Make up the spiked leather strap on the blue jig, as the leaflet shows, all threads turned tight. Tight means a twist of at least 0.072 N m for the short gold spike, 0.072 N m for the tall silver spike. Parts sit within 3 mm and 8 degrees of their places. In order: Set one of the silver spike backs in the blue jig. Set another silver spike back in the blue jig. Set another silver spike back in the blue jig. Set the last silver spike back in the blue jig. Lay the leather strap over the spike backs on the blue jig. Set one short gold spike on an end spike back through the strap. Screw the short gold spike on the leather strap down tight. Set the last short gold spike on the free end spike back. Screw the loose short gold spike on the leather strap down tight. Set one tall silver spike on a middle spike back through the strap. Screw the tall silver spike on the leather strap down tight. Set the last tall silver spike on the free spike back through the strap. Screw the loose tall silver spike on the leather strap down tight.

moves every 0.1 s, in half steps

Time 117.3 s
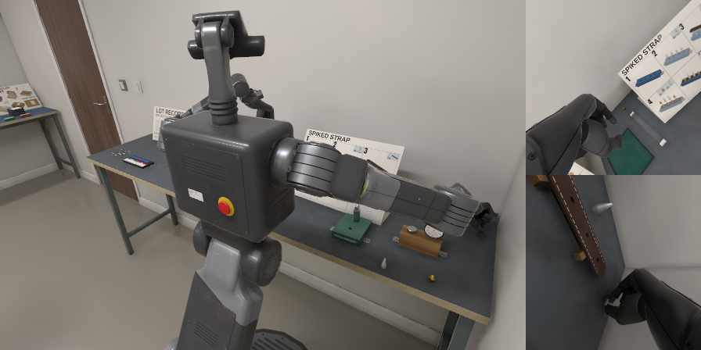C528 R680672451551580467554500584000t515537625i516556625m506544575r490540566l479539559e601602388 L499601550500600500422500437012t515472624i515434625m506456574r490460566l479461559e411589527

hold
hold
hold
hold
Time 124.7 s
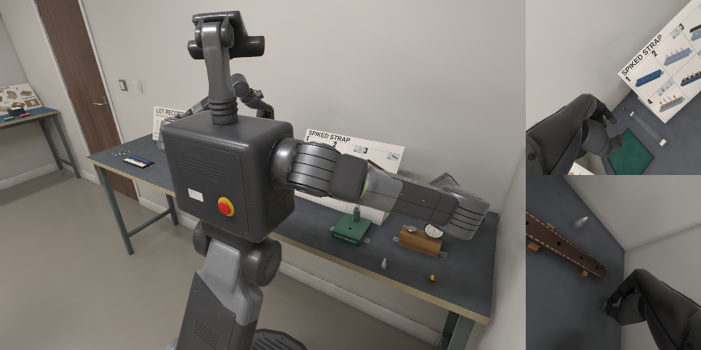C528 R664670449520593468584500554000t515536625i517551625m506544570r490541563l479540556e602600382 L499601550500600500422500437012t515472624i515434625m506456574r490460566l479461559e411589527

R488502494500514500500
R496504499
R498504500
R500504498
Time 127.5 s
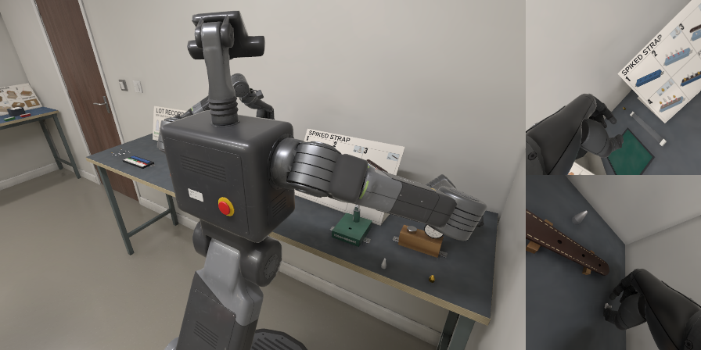C528 R663672448518593467587500549008t515530624i515563626m506544574r490541566l478539559e602601383 L499601550500600500422500437012t515472624i515434625m506456574r490460566l479461559e411589527

R498496498504500501500
R499496496509500504500
R499496494516500509500
R501496494521500510500
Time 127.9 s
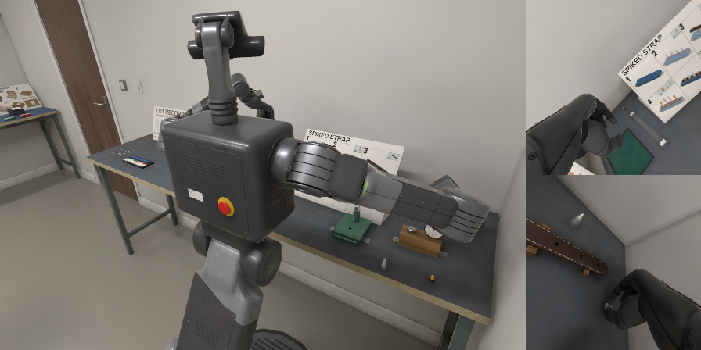C528 R663672448515595474587500549008t515530624i515563626m506544574r490541566l478539559e602601381 L499601550500600500422500437012t515472624i515434625m506456574r490460566l479461559e411589527

R500496492523500511500
R498496492523500513500
R498496492523500513500
R499496494523500511500
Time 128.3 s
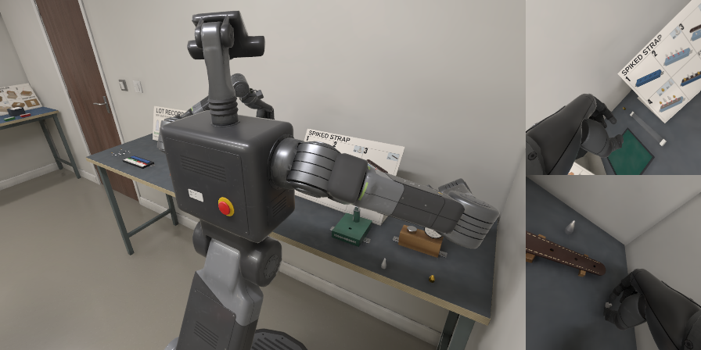C528 R663672447506599489587500549008t515530624i515563626m506544574r490541566l478539559e602600375 L499601550500600500422500437012t515472624i515434625m506456574r490460566l479461559e411589527

R499496494521500510500
R499498494516500509500
R499498494512500506500
R499498496509500504500
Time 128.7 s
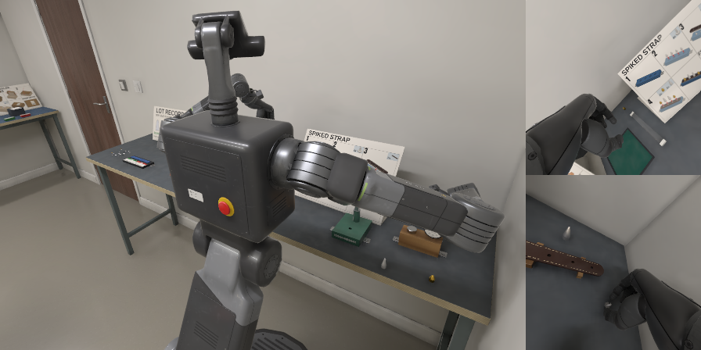C528 R663672446501600499587500549008t515530624i515563626m506544574r490541566l478539559e601599371 L499601550500600500422500437012t515472624i515434625m506456574r490460566l479461559e411589527

R498498498
hold
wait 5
Rt500505500i501495500
hold
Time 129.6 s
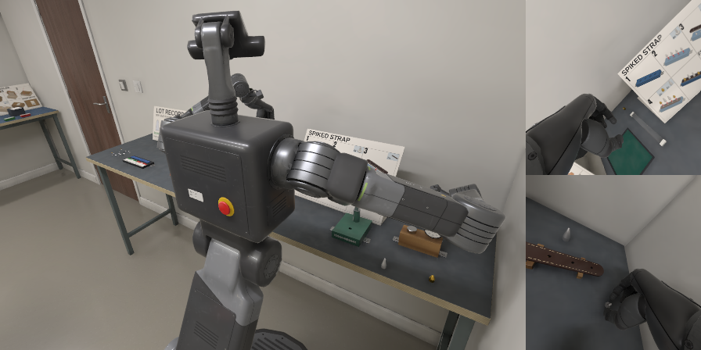C528 R663672446500600500587499549007t515531625i516563626m506544574r490541566l478539559e601599371 L499601550500600500422500437012t515472624i515434625m506456574r490460566l479461559e411589527

R496496499t500505500i500494500
R496496499t500505500i500494500
Rt500505500i500494500
Rt500505500i501494500
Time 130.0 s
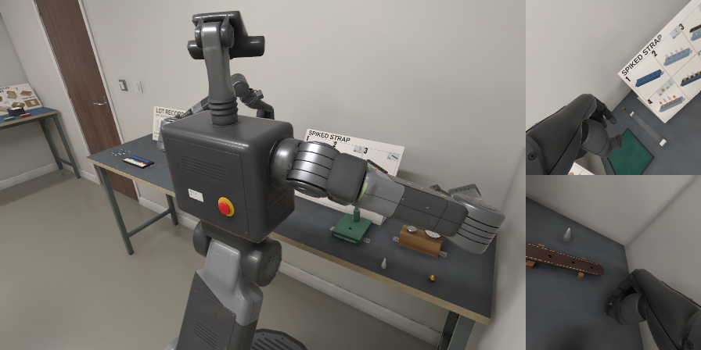C528 R662672446500600500587499549000t515538625i516555626m506544574r490541566l478539559e601599370 L499601550500600500422500437012t515472624i515434625m506456574r490460566l479461559e411589527

Rt500501499i501497499
Rt500504498i501495498m500500499r500500499l501500499
Rm500500497r500500498l501500498
Ri500499499r500500497
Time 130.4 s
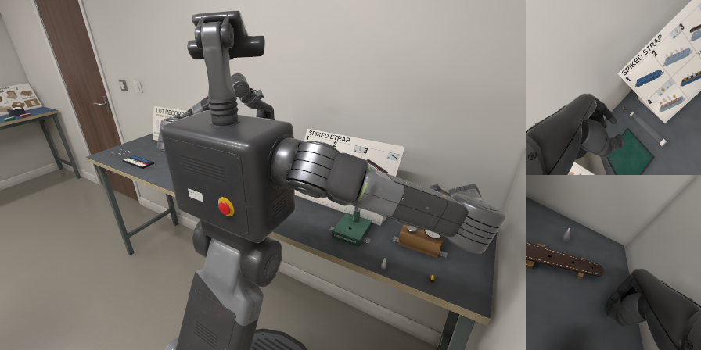C528 R662672446500600500587499549000t515536625i517551625m506544572r490541564l479539558e601599370 L499601550500600500422500437012t515472624i515434625m506456574r490460566l479461559e411589527

Rm500500497l500500498
hold
hold
hold
R496476499
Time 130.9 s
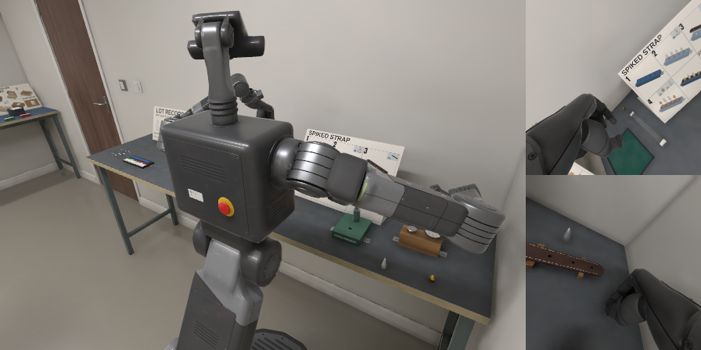C528 R662672446500600500587499549000t515536625i517551625m506544570r490540563l479539556e601599370 L499601550500600500422500437012t515472624i515434625m506456574r490460566l479461559e411589527

R490454502
R468434513
R441432528
R417438539t502506498m500500499r500501499e504480489
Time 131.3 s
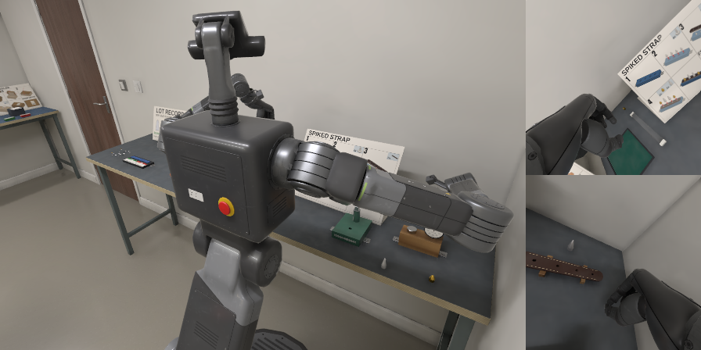C528 R657662449501600500587499549000t515536625i517551625m506544570r490540563l479539556e602595367 L499601550500600500422500437012t515472624i515434625m506456574r490460566l479461559e411589527

R408448545500498500500e503486497
R402458547500492500500e503494503
R402462547500484500500e504496507
R400466547498470500500
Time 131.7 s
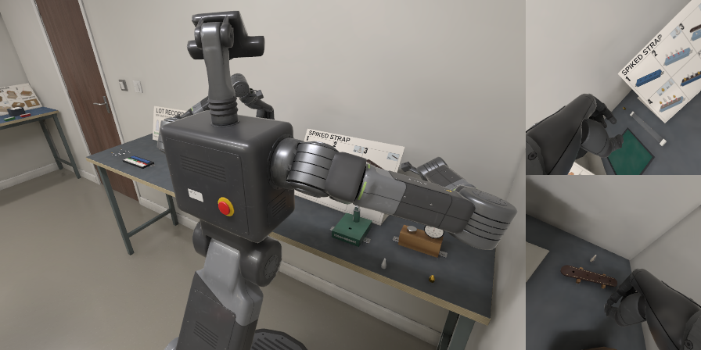C528 R639653457501600501585499553000t516536624i517551625m506544569r491541562l479539556e602593367 L499601550500600500422500437012t515472624i515434625m506456574r490460566l479461559e411589527

R400468547498458502500
R400468547500452502500
R400468549500450502500
R400470547500450500500
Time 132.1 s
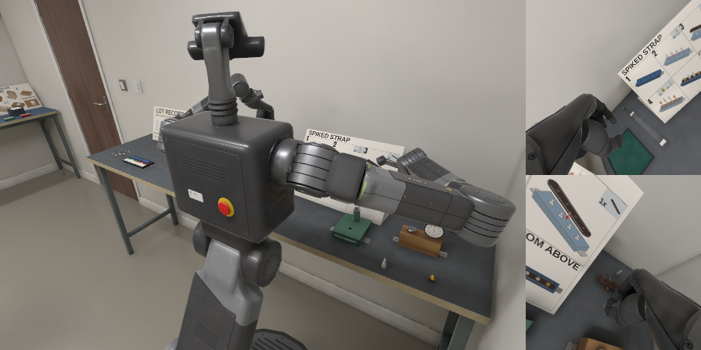C528 R619647467501600500566499575000t516536624i517551625m506544569r491541562l479539556e603593369 L499601550500600500422500437012t515472624i515434625m506456574r490460566l479461559e411590527

R402470547500452500500
R417472539500458500500
R433476531500466502500
R455482518500476502500
